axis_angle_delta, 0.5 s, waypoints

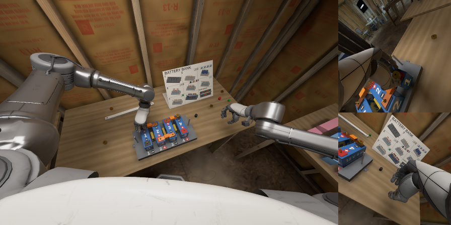R 504 -300 193, 0 0 -100, 90 44 0, 28, tips 15 29 134, 26 73 135, 7 73 135, -11 43 71. L 445 204 127, 0 0 -100, 98 -19 0, 30, tips 15 -29 134, 25 -76 135, 6 -73 135, -11 -45 65. Base. Head 5 55. Camera 127 5 760, 57 5 -82, 9 -100 0

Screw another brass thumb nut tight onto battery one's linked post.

right position: 0.0 0.0 0.0; thumb: -0.1 0.0 0.0; index: 0.0 0.0 0.0; ring: 0.0 0.0 0.0
left position: 0.0 -0.1 1.4; rotation: 0.01 0.00 1.00 34.7; gripper: 2.9; thumb: 0.0 0.0 0.0; index: 0.0 0.3 0.0; middle: 0.0 -0.1 0.0; ring: 0.0 0.1 0.5
base: 0.0 0.0 0.0
head: 0.1 0.0
